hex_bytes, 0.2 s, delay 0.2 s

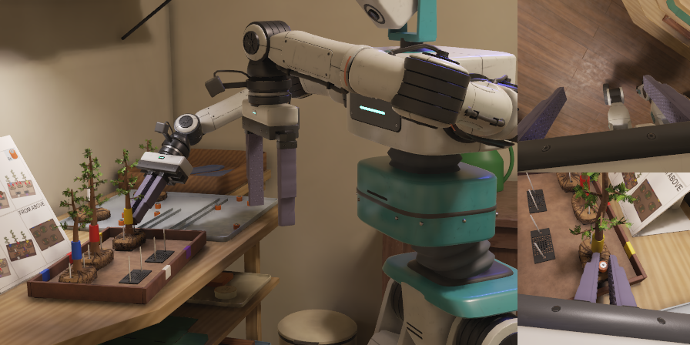R -294 486 1898, -46 66 -59, -79 0 61, 15. L 12 328 1318, 0 100 0, -33 0 94, 128. Base. Camera 559, 0 20 98, 100 2 0

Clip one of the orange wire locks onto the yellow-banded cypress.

7717FF86C800800800FEF800800800800800800000800800800
